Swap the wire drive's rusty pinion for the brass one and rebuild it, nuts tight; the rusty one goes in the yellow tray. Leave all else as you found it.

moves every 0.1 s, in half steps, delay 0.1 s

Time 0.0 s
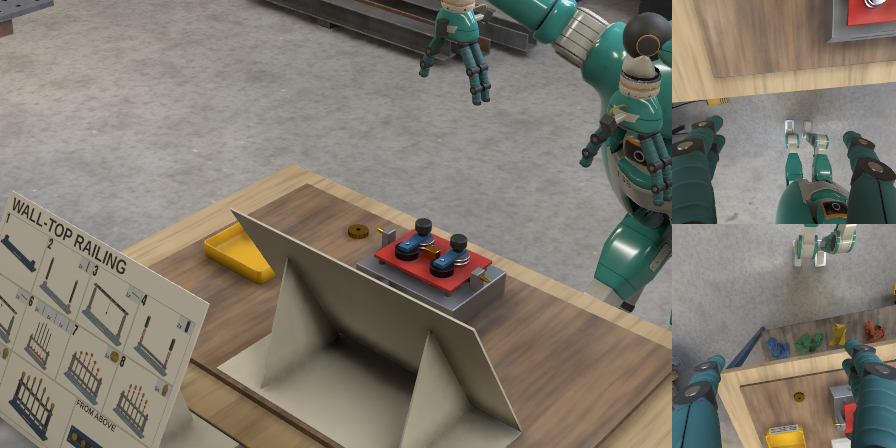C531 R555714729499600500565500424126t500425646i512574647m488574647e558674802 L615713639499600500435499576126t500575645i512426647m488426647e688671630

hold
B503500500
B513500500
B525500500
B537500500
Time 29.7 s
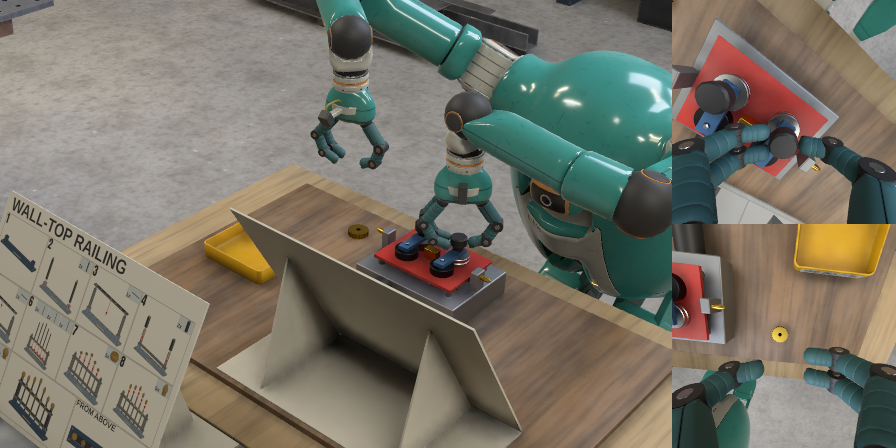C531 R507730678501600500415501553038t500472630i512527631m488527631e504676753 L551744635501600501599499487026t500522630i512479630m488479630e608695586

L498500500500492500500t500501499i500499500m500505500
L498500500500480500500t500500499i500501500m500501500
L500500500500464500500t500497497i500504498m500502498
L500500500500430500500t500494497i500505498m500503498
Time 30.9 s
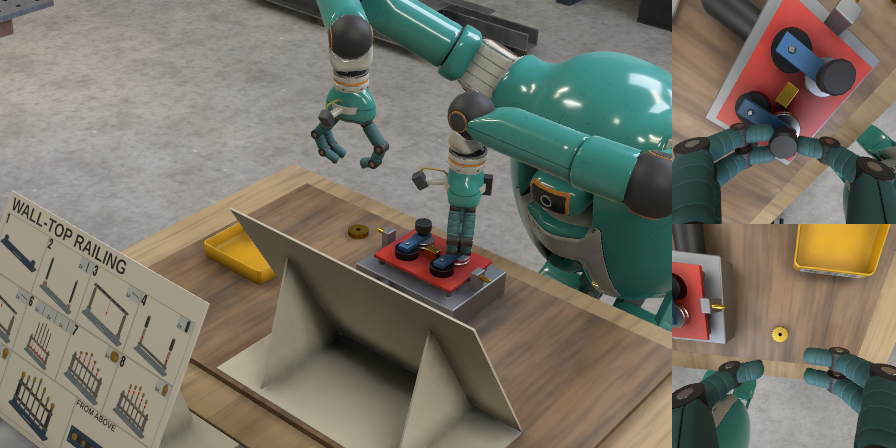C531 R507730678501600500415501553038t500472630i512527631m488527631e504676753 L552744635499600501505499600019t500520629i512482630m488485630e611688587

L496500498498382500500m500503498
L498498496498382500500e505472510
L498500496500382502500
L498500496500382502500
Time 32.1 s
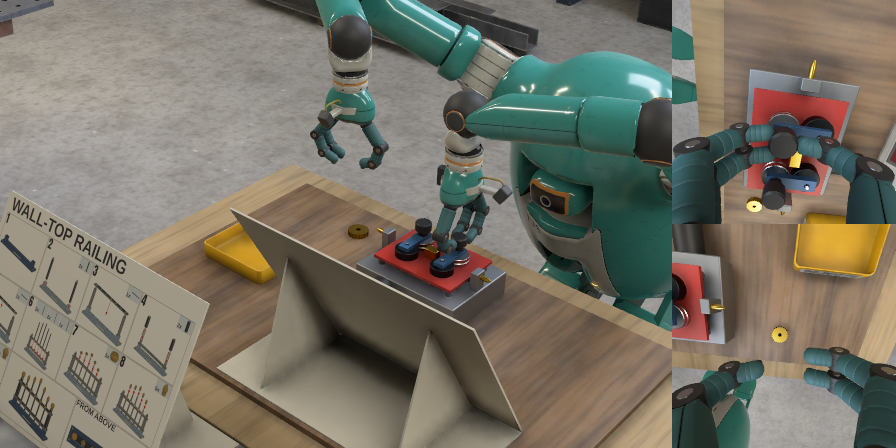C531 R507730678501600500415501553038t500472630i512527631m488527631e504676753 L550744634500600499451499413019t500519629i512482630m488485629e613671596

L506500503500382500500e506470521
L506500503500382500500
L506500505500390500500
L504500504500434500500
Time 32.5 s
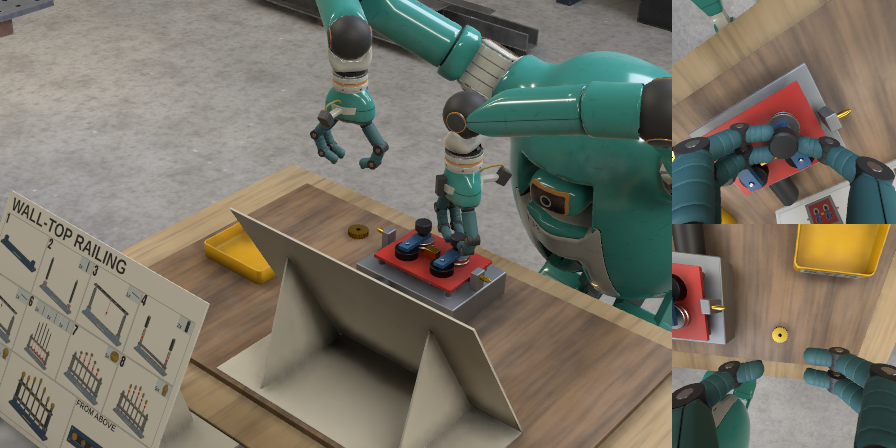C531 R507730678501600500415501553038t500472630i512527631m488527631e504676753 L551744634501600500537500407019t500520629i512482630m488485629e614665600

L503500506500476500500
hold
hold
L500500502500500500500
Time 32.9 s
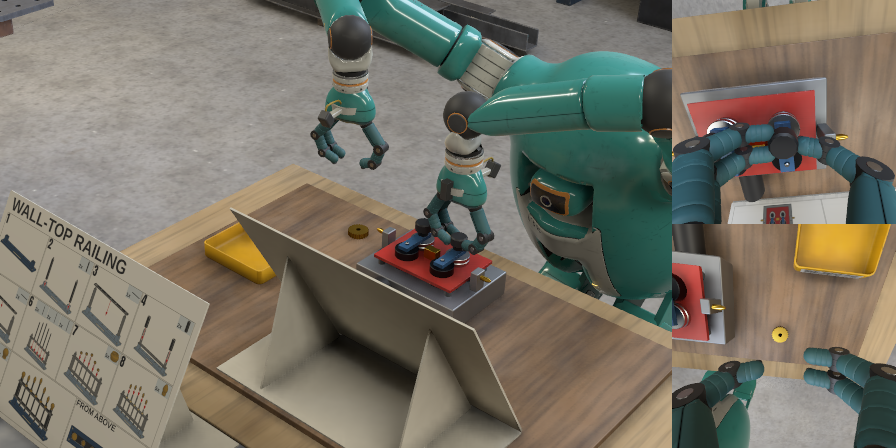C531 R507730678501600501415501553038t500472630i512527631m488527631e504676753 L551744634500600500564500423019t500520629i512482630m488485629e615663601

hold
hold
hold
L500500500500500500500i500506497m500503499
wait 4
L502500504500506500500t500497499i500503499m500501500
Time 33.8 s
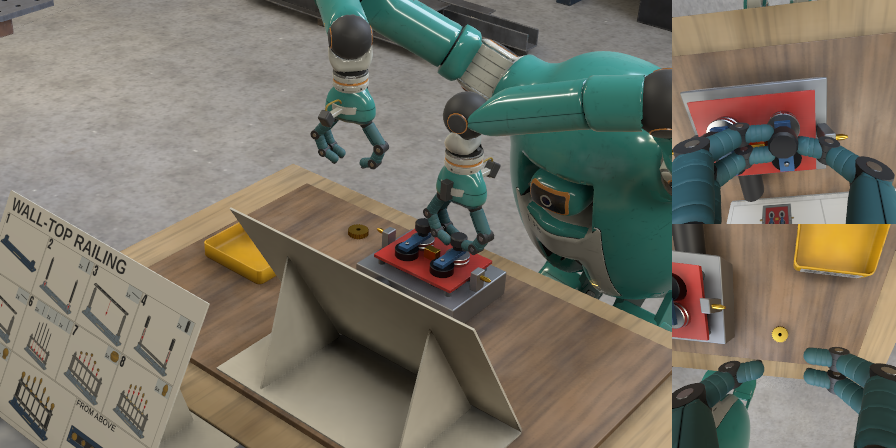C531 R507730678501600500415501553038t500472630i512527631m488527631e504676753 L551744634500600500564500423019t500519629i512482630m488485629e615663601

L503500506500512500500t500501500i500500501m500499500
L503500506500524498500t500502500i500498500m500498500
L504500504500538498500t500503500i500497500m500497500
L502500502500570500500m500497500
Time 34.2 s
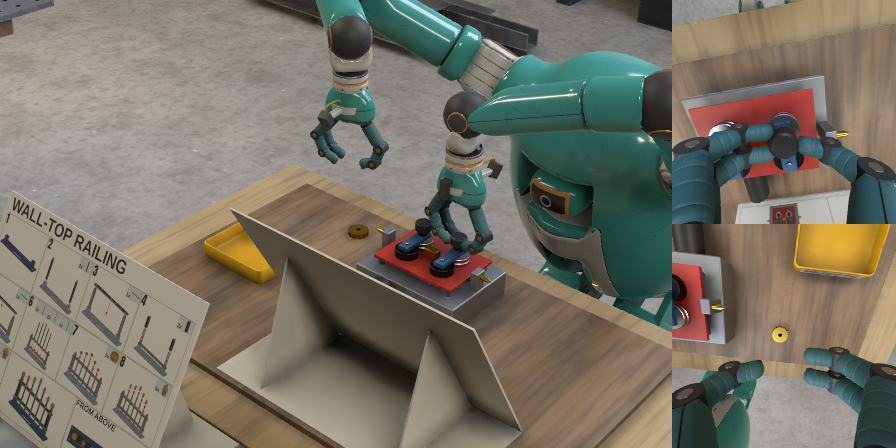C531 R507730678501600501415501553038t500472630i512527631m488527631e504676753 L551743634501600500557500418022t500521629i512481631m488484630e614664601

L500500500500602500500
L500502498500614500500
L500500498500616500500e498524482
L500500500500618500500m500499500
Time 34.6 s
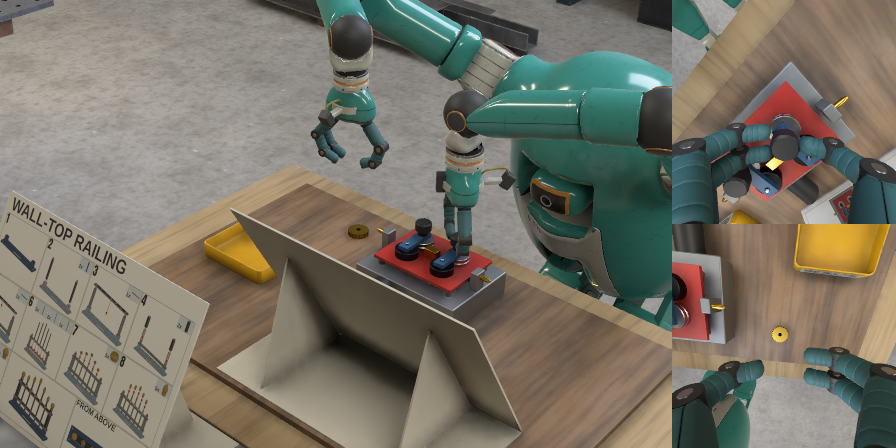C531 R507730678501600500415501553038t500472630i512527631m488527631e504676753 L551744634501600499492499400026t500523629i512479631m488481630e614669597

L500500500502618500500m500498500
L500500500502616500500e497524486
L500500500500618500500
L500500500500618500500i500499500m500499501
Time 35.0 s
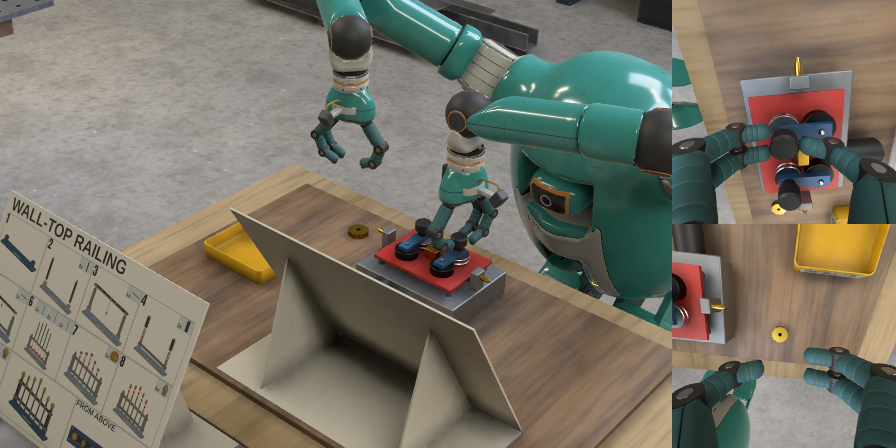C531 R507730678501600500415501553038t500472630i512527631m488527631e504676753 L551743634500600500424500435027t500523629i512479631m488480630e613675593

L500500498500616498500
L500500498500616500500e497522490
L500500500500618500500
L500500500500618500500
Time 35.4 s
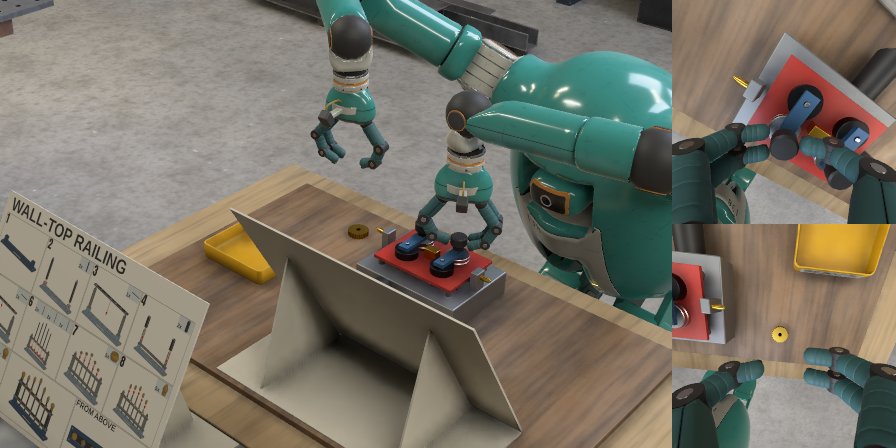C531 R507730678501600500415501553038t500472630i512527631m488527631e504676753 L551743634499600500404499529028t500523629i512478631m488478631e612680590

L500500500500616500500e497520492
L500500500500618500500
L500500500500618498500
L500502498500618498500e495522493
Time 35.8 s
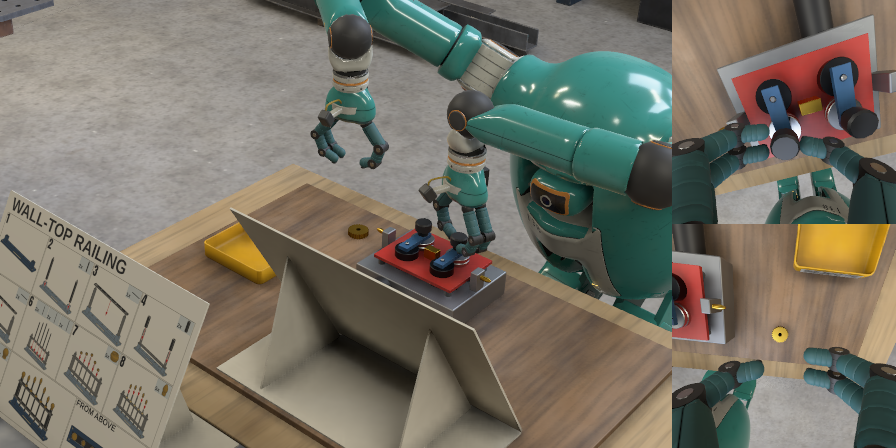C531 R507730678501600500415501553038t500472630i512527631m488527631e504676753 L551743634499600500463500593028t500523629i512478631m488478631e611685588

L498502498500618500500
L500500500500616500500t500499500
L500500500500616498500e494520495
L500500500500618498500
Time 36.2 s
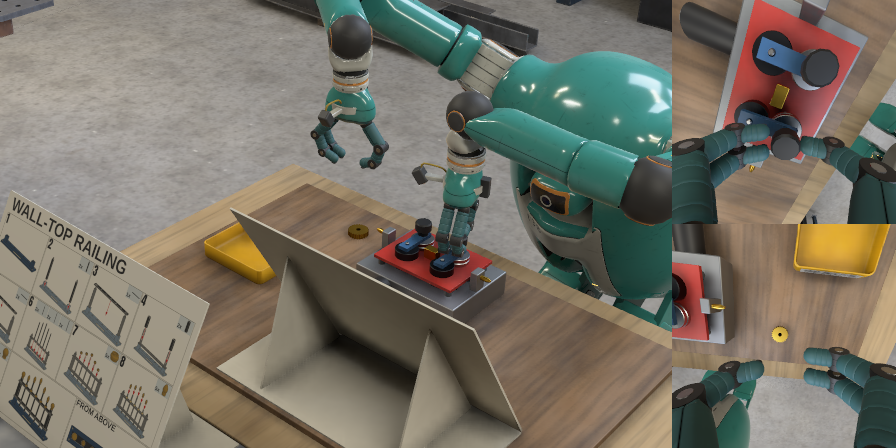C531 R507730678501600500415501553038t500472630i512527631m488527631e504676753 L551744634499600500549500587028t500523629i512478631m488478631e610691587

L500500500500618498500e494516497
L500500500502618500500
L500500500502608500500
L500502500500566498500
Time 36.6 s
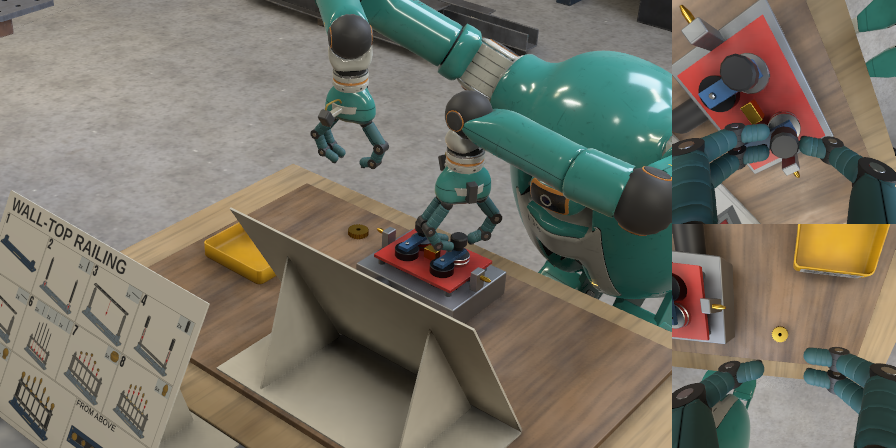C531 R507730678501600500415501553038t500472630i512527631m488527631e504676753 L551743634500600501599500516027t500523629i512478631m488478631e608695586

L500500500498524500500
L500500500500504500500
hold
L500500500
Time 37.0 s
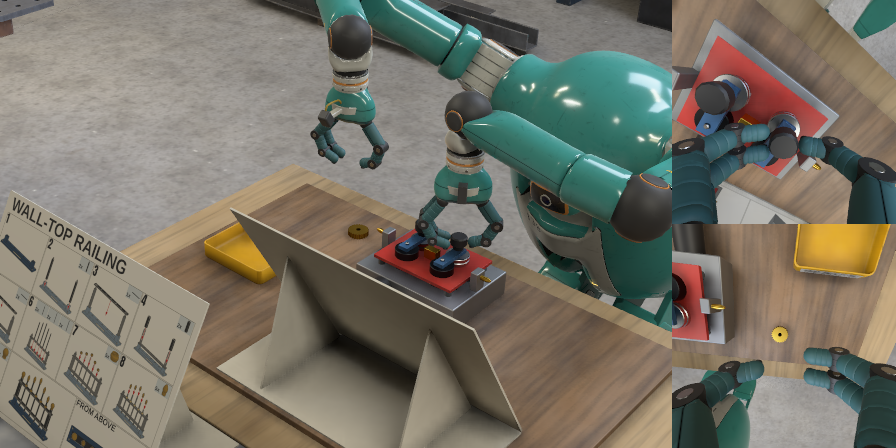C531 R507730678501600500415501553038t500472630i512527631m488527631e504676753 L551744634501600501599500486027t500523629i512478631m488478631e608697586

Lt500496500i500504500m500504500
L500500500500498500500t500495500i500505500m500505500
L500500500i500505500m500505500
L498500500500496500500t500502500i500505500m500505500
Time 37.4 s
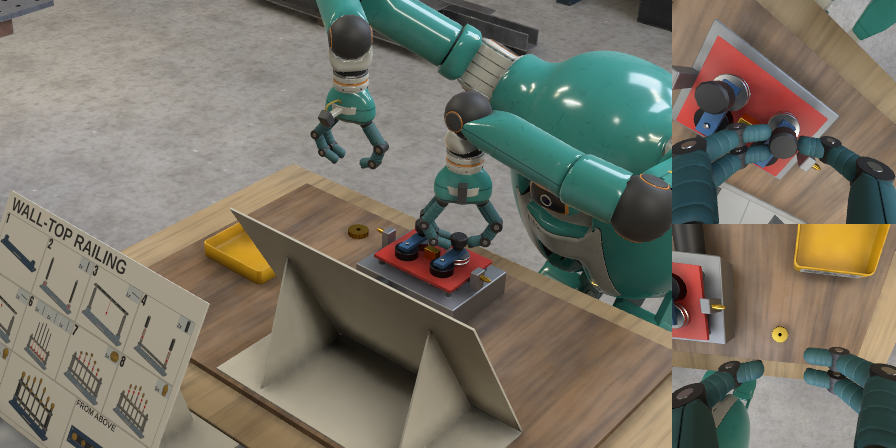C531 R507730678501600500415501553038t500472630i512527631m488527631e504676753 L551744634501600501599499486023t500521630i512481631m488481631e608697586

L498500500500492500500i500500499m500505500
L500500500500480500500m500505500
L500500500500464500500t500498499i500502499m500501499e506486501
L502500500500430500500t500495498i500505499m500502498
